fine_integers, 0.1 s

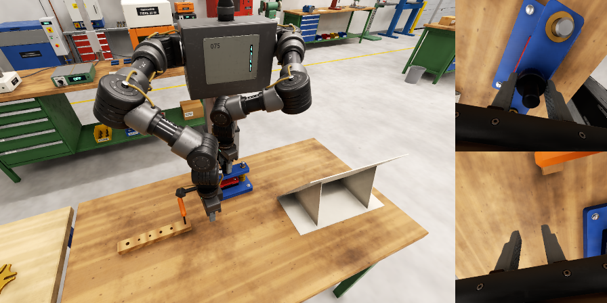R 520 -190 983, 0 0 -100, -99 -11 0, 32. L 313 -80 985, 0 0 -100, -94 -34 0, 41. Base. Camera 946 -233 1624, -74 19 -64, 26 97 -1
51980,-19009,98252,23427,-20897,3,3169,31286,-8004,98507,-25667,18103,-19,4108,0,0,0

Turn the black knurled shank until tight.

51999,-19020,98238,23425,-20909,-4,3169,31321,-8007,98501,-20224,24038,-18,3132,11,0,-3
